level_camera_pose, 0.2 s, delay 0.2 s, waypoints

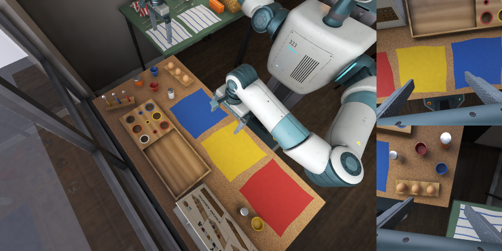R -147 649 862, 0 100 0, -63 0 77, 128. L 154 659 336, 0 100 0, -63 0 77, 128. Base. Camera 892, 0 91 42, 100 1 0
R463662465500600500437500577128 L538665334500600500437500577128 B500500500

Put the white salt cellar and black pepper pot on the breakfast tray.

R465668466500600500437500577128
